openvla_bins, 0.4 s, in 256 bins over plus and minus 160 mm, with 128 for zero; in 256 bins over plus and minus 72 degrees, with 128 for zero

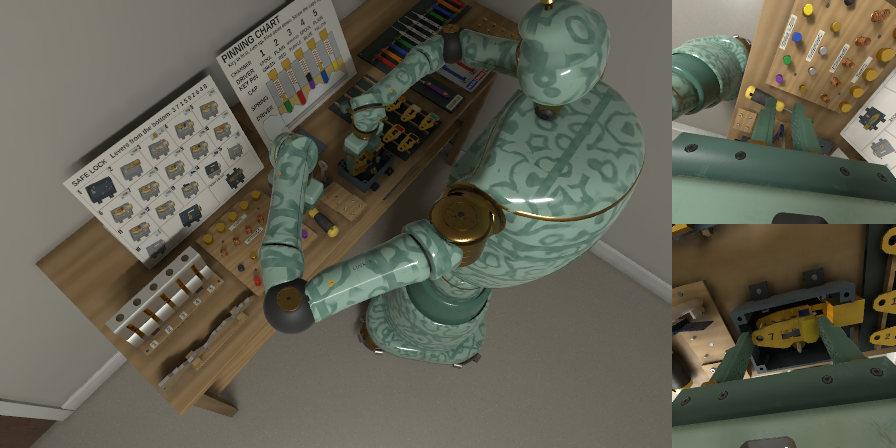R 70 -189 1253, -4 43 90, 64 -68 35, 79. L -90 -39 1025, -5 45 89, -87 -46 19, 20. Base. Camera 1950, 4 -45 -89

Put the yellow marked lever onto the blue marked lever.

127 132 137 128 128 128 162 128 128 128 128 128 128 46 128 128 128
